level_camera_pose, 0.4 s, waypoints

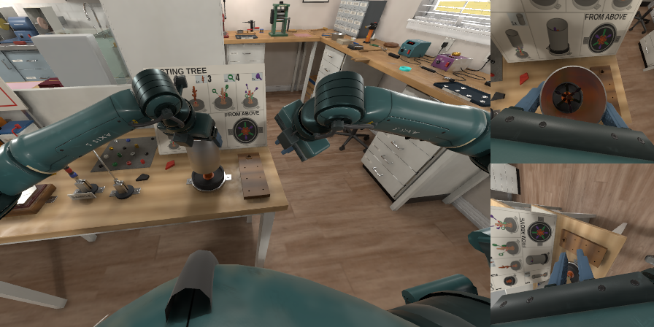R 96 287 360, -17 82 54, 51 55 -66, 19. L -119 300 400, 11 83 54, 98 0 -20, 89. Base. Camera 461, 0 70 72, 100 0 0
R524572340483582554551555434019 L470575350511583554598500480089 B500500500

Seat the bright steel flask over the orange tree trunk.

R524571340 L470584350511583554598500480079 B500499500
